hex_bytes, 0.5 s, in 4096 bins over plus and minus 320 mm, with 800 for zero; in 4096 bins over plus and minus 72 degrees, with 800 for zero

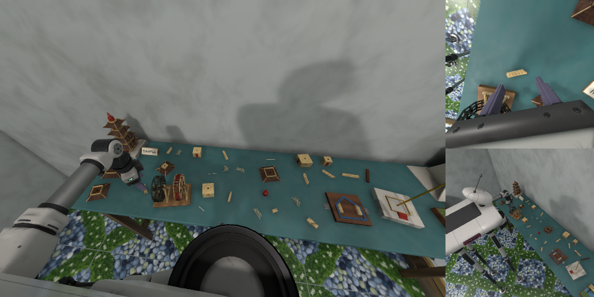R -356 579 332, 7 100 4, -53 0 85, 64. Base. Camera 638, 0 74 67, 100 0 0

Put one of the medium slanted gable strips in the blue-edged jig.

81C7E78857FF8007F26BE800800800
